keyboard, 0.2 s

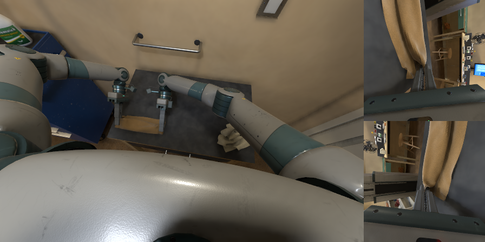R -110 685 261, -13 57 -81, 9 82 57, 4. L -356 686 300, -13 58 -81, -9 -82 -57, 5. Base. Camera 1470, 0 91 41, 100 0 0

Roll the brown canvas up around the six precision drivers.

-
